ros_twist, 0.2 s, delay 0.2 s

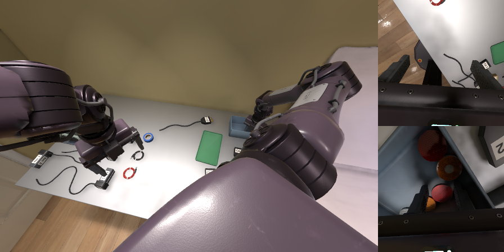R 204 -675 797, 0 7 -100, -100 -3 0, 45. L 374 -37 1121, 0 0 -100, 0 -100 0, 110. Base. Camera 109 -57 1494, 45 -43 -78, -69 -72 0

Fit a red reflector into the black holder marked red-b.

right_twist: {linear: {x: 0.002, y: -0.003, z: 0.017}, angular: {x: 0.00, y: 0.00, z: 0.00}}
right_gripper: {position: 0.027}
left_twist: {linear: {x: 0.000, y: 0.000, z: 0.000}, angular: {x: 0.00, y: 0.00, z: 0.00}}
left_gripper: {position: 0.110}
cmd_vel: {linear: {x: 0.000, y: 0.000}, angular: {z: 0.00}}
